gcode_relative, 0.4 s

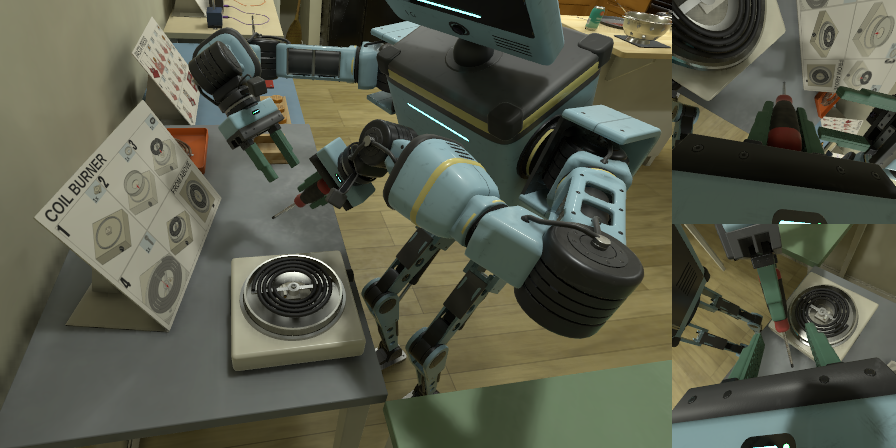R 457 -87 256, -29 65 -70, 91 42 1, 55. L 425 -31 220, 26 -61 -75, 31 -68 66, 29. Base. Camera 762 506 681, -46 -61 -64, -84 54 8

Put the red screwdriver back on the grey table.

T1 G91 G1 X-14.7 Y22.7 Z-29.7
T2 G91 G1 X0.0 Y0.0 Z0.0 A0.0 B0.0 C0.0 S0.3
